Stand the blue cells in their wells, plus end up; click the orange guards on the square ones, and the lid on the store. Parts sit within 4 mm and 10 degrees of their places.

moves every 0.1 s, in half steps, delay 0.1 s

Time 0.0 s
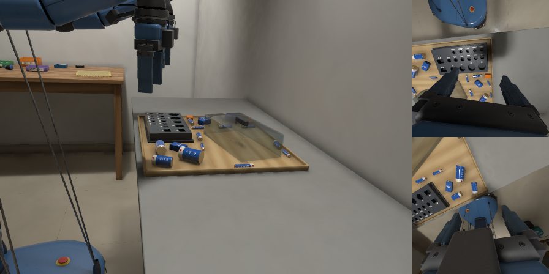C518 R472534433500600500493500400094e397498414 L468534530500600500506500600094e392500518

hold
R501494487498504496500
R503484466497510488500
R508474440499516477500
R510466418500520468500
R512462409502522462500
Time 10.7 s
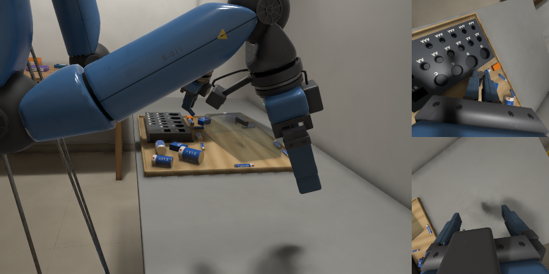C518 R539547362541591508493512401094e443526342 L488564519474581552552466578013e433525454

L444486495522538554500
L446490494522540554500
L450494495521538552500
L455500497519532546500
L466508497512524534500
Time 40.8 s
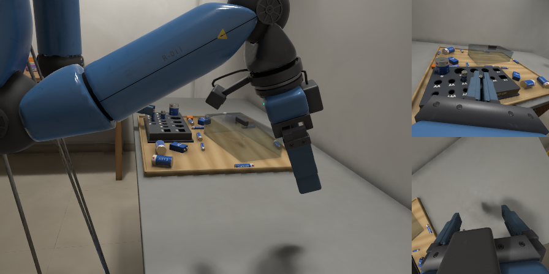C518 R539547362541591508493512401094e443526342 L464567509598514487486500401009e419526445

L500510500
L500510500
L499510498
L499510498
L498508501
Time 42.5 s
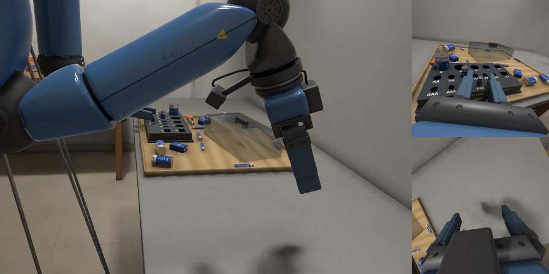C518 R539547362541591508493512401094e443526342 L463569509598514487487500401033e419526446

L521454476517528510500
L530464464525540520500
L537478454532548526500
L537488452535548533500
L533494454535546538500
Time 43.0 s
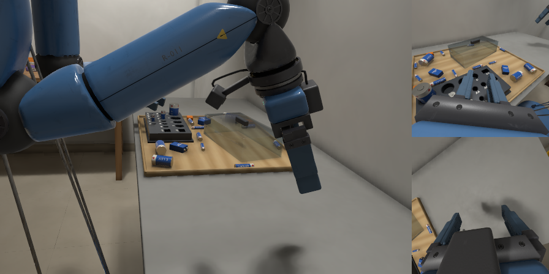C518 R539547362541591508493512401094e443526342 L471560500585536461454515412033e418526443

L527496456536540541500
L525496461539532542500
L523494462541526542500
L523494460541520542500
L519494457539516538500
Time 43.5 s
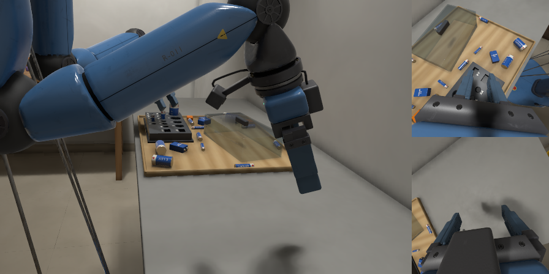C518 R539547362541591508493512401094e443526342 L478559488547579461423516439033e416526441

L517494452538514534500
L512498445537512528500
L506502441536512524500
L501506439533514521500
L496510439530516520500
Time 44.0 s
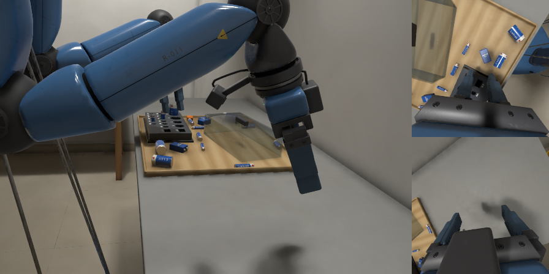C518 R539547362541591508493512401094e443526342 L482558474517598490412511454033e408525440

L490518439530518520500
L486524441532522519500
L482532445529522518500
L478536451529522518500
L481538465523518514500
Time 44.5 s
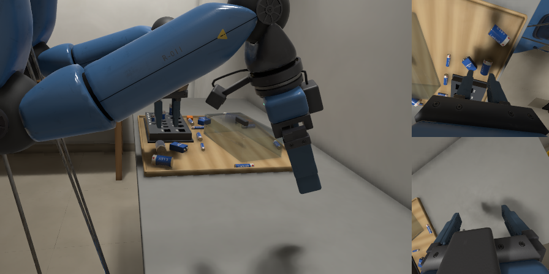C518 R539547362541591508493512401094e443526342 L479564459501599515404505472033e401524446

L488538481513510510500
L492528492504504505500
hold
hold
hold
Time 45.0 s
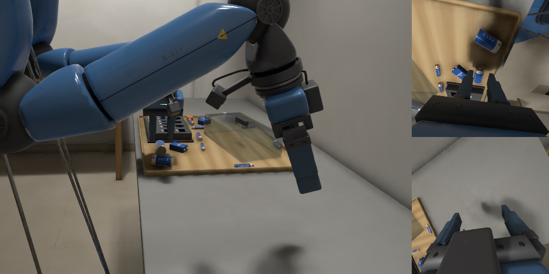C518 R539547362541591508493512401094e443526342 L476571454495596528402500481033e401524450

hold
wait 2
L502510499
L503522501500498500500
L503528501500496500500
L502530499
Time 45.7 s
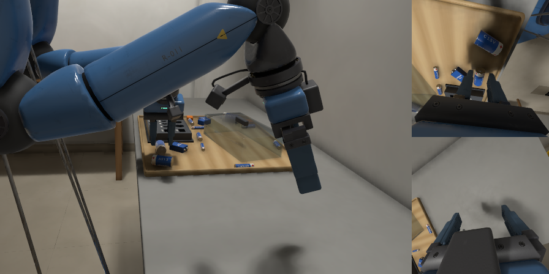C518 R539547362541591508493512401094e443526342 L476574454495596527402500481033e401524450

L502526499500498500500
L500520500
L500514500
L500508500
L500502500
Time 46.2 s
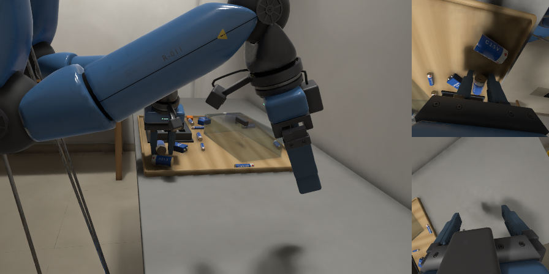C518 R539547362541591508493512401094e443526342 L477581454494596527402500479033e401524450

hold
hold
L500500500500500500467
hold
hold
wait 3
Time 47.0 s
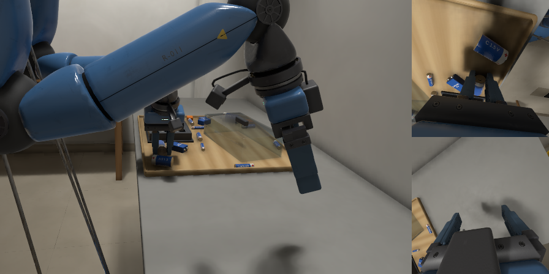C518 R539547362541591508493512401094e443526342 L477581454494596527402500479025e401524450

L501490502497498499500
L503472503494494496500
L510458513485488491500
L517452525475478487500
L520454537467472483500
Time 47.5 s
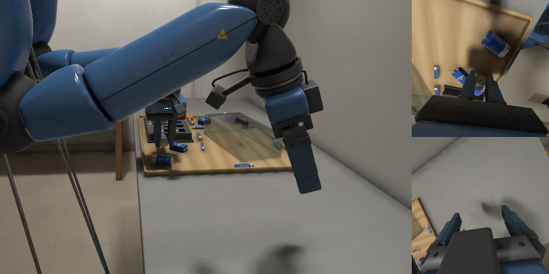C518 R539547362541591508493512401094e443526342 L478575455497598521403502474024e400524448

L519460546464474480500
L519468551466476480500
L518472555466478480500
L517476558465480478500
L516482560463482474500
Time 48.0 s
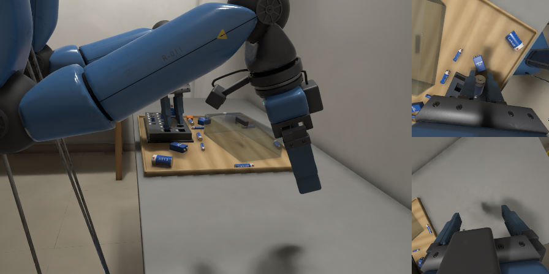C518 R539547362541591508493512401094e443526342 L483565470516598485414506449024e405525440

L513486562462486470500
L511486563460488467500
L508486566459486463500
L504488568457482459500
L500488569456478457500
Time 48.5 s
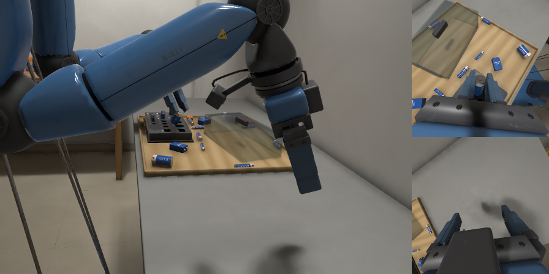C518 R539547362541591508493512401094e443526342 L486561487549575455425509434024e416526444

L496488573456474457500
L491492573459470463500
L490496571461468468500
L491506556472472479500
L493518531483482490500
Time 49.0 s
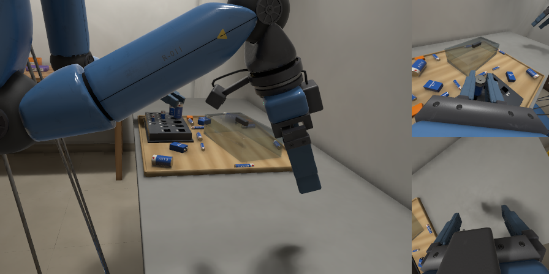C518 R539547362541591508493512401094e443526342 L485559505580535451446504416024e421525457

L498518512492492497500
hold
L500502500
hold
hold
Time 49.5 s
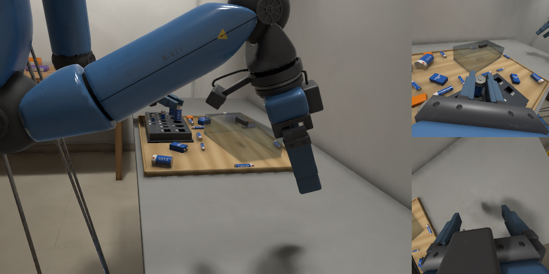C518 R539547362541591508493512401094e443526342 L484562510585528455454500411024e421525460

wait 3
L499500498
L500504500
L500508500
L500510500
L500510500
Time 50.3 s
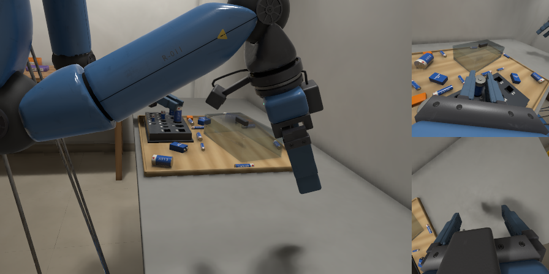C518 R539547362541591508493512401094e443526342 L484563510585528455453499411024e421525460

L500510500
L500510500
L498510501
L498510501
L499510498
